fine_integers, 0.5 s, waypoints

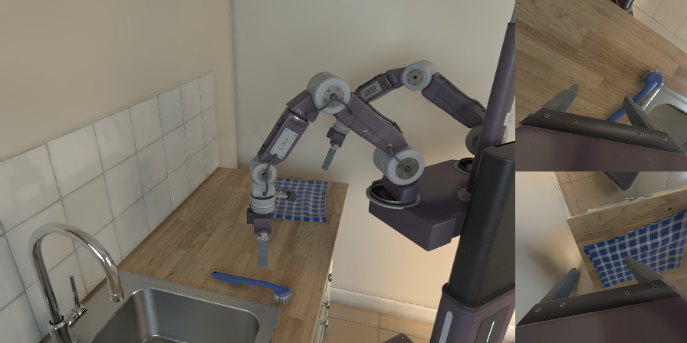R 528 63 126, 22 21 -95, -71 70 -1, 105. L 184 540 72, 0 0 -100, -87 49 0, 100. Camera -604 945 744, 81 -40 -43, -45 -89 -1
52849,6279,12621,-11000,26281,1581,10488,18419,53979,7223,-15922,27077,-87,10007

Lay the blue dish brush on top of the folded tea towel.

52806,6285,12628,-10996,26275,1574,10488,12160,59823,6873,-9943,29868,-15,10007
